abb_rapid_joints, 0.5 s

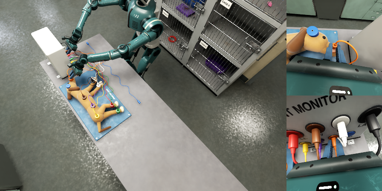R joints 95 12 -122 56 -107 33 -123, 735 -96 79, 70 11 -71, 15 -99 0, 13. L joints 84 12 -90 34 -111 42 27, 786 172 106, 70 -5 -71, -8 -100 0, 13. Torso joints 404. Base. Camera 733 1076 1266, -29 -36 -89, -86 51 7
T_ROB_R: MoveAbsJ [94.5,12.0,-121.7,55.8,-107.4,33.2,-123.5], vmax, fine, tool0;
T_ROB_R: g_MoveTo 12.6;
T_ROB_L: MoveAbsJ [83.7,12.5,-89.7,34.4,-111.1,42.3,26.5], vmax, fine, tool0;
T_ROB_L: g_MoveTo 12.6;
Set_torso [403.8];
Set_base [0.0,0.0,0.0];

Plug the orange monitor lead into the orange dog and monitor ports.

T_ROB_R: MoveAbsJ [94.7,12.3,-121.7,56.5,-107.6,33.1,-123.2], vmax, fine, tool0;
T_ROB_R: g_MoveTo 27.6;
T_ROB_L: MoveAbsJ [83.8,12.5,-89.7,34.4,-111.0,42.5,26.5], vmax, fine, tool0;
T_ROB_L: g_MoveTo 27.9;
Set_base [-0.3,0.0,0.0];
